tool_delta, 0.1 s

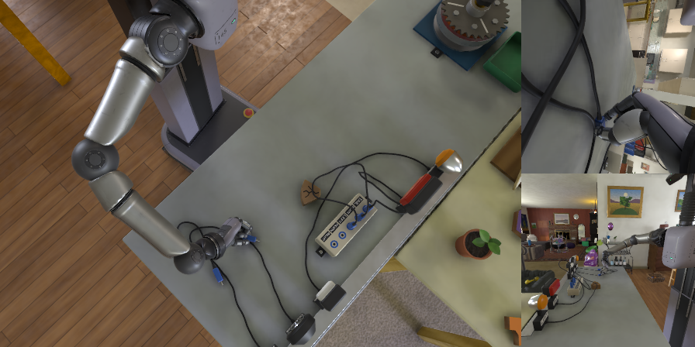R -20 1069 126, 62 76 -17, 26 0 96, 3, tips 12 27 105, 13 48 106, 5 37 59, -8 34 53. Base. Camera 1937, 1 96 27, 100 -1 0

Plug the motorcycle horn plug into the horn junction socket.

R486501490499503507497t502516494i503483493m500500498r500500498
